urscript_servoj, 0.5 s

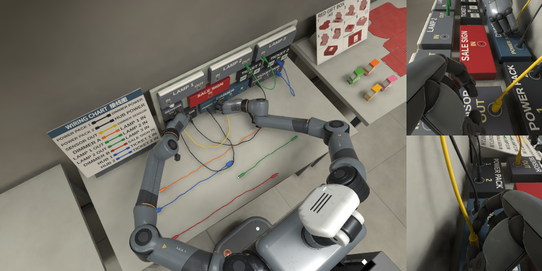R joints 36 55 -62 76 17 10 -7, 717 -238 41, 79 -3 -61, 21 95 23, 8, tips 17 29 108, 25 63 109, 6 44 75, -13 40 67. L joints 64 50 -75 78 -51 7 76, 719 23 189, 79 -11 -61, -3 98 -22, 9, tips 17 -29 108, 26 -64 109, 6 -44 75, -13 -40 67. Torso joints 641. Base. Camera 162 286 1279, 34 -26 -90, -60 -80 0
servoj([0.6251, 0.9546, -1.0795, 1.3200, 0.2970, 0.1821, -0.1144]) # right
rq_move(234) # right
set_thumb([0.017, 0.029, 0.108]) # right
set_index([0.025, 0.063, 0.109]) # right
set_middle([0.006, 0.044, 0.075]) # right
set_ring([-0.013, 0.040, 0.067]) # right
servoj([1.1168, 0.8749, -1.3136, 1.3572, -0.8837, 0.1234, 1.3245]) # left
rq_move(232) # left
set_thumb([0.017, -0.029, 0.108]) # left
set_index([0.026, -0.064, 0.109]) # left
set_middle([0.006, -0.044, 0.075]) # left
set_ring([-0.013, -0.040, 0.067]) # left
set_torso([0.641])
set_base([0.000, 0.000, 0.0000])

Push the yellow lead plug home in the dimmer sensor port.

servoj([0.6259, 0.9543, -1.0805, 1.3190, 0.2972, 0.1828, -0.1142]) # right
rq_move(250) # right
set_index([0.025, 0.055, 0.109]) # right
set_middle([0.006, 0.044, 0.074]) # right
servoj([1.1170, 0.8744, -1.3139, 1.3564, -0.8835, 0.1239, 1.3246]) # left
rq_move(230) # left
set_ring([-0.013, -0.041, 0.067]) # left
set_base([0.000, 0.000, 0.0002])
